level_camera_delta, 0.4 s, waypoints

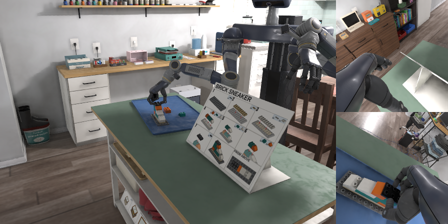R -62 492 1382, 0 100 -7, -96 -2 -29, 16, tips 18 26 106, 18 68 107, 6 45 62, -10 43 56, -22 42 51. L 451 254 922, -37 93 -7, -8 5 100, 96, tips 15 12 123, 21 -106 124, 4 -106 125, -13 -107 122, -28 -104 102. Base. Camera 569, 0 36 93, 100 1 0

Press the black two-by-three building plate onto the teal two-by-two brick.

R500503500501500499497t500500499i500499500m500500500r500500500l501499501 L499500500500500500500 B500500500
